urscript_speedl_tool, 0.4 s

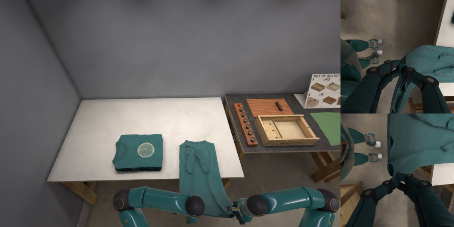R 320 954 182, -1 100 8, -1 -8 100, 0, tips 0 -7 146, 12 6 147, -12 4 147. L 90 958 178, 0 100 7, -1 -7 100, 0, tips 0 13 144, 12 0 147, -12 0 146. Base. Camera 1201, 0 76 65, 100 1 0

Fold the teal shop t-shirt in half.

speedl(in_tool([0.003, 0.110, -0.053, 0.00, 0.00, 0.00]), a=5) # right
rq_move(255) # right
set_thumb([0.000, 0.000, 0.000]) # right
set_index([0.000, 0.000, 0.000]) # right
set_middle([0.000, 0.000, 0.000]) # right
speedl(in_tool([0.001, 0.108, -0.053, 0.00, 0.00, 0.00]), a=5) # left
rq_move(255) # left
set_thumb([0.000, 0.000, 0.000]) # left
set_index([0.000, 0.000, 0.000]) # left
set_middle([0.000, 0.000, 0.000]) # left
set_base([0.000, 0.000, 0.000])
